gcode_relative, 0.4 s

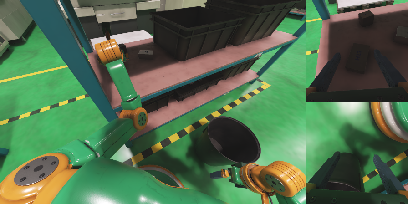R 218 -246 275, 0 0 -100, 0 100 0, 80. L 497 321 529, 67 49 -56, 60 -80 2, 80. Camera 124 22 783, 59 19 -78, 30 -95 0

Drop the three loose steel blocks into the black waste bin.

T2 G91 G1 X-2.4 Y-4.7 Z-0.2 A1.9 B-1.0 C-0.6 S80.0
